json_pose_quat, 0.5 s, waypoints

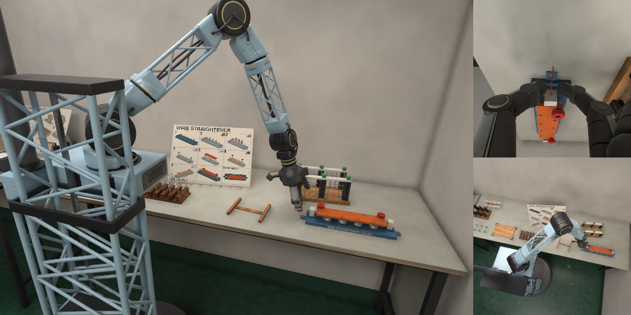R 420 -563 63, 1 -31 -95, 100 2 1, 15, tips 0 -21 176, 30 125 157, 0 18 178, -30 123 158. Base. Camera -631 -598 653, 90 26 -36, 29 -96 2
{"arm": {"position": [0.420, -0.563, 0.063], "rotation": [0.114, 0.692, 0.705, -0.107], "gripper": 0.015, "thumb": [0.000, -0.021, 0.176], "index": [0.030, 0.125, 0.157], "middle": [0.000, 0.018, 0.178], "ring": [-0.030, 0.123, 0.158]}, "base": [0.000, 0.000, 0.000]}

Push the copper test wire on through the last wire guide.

{"arm": {"position": [0.420, -0.544, 0.045], "rotation": [0.114, 0.692, 0.705, -0.108], "gripper": 0.016, "thumb": [0.000, -0.021, 0.175], "ring": [-0.030, 0.126, 0.156]}}
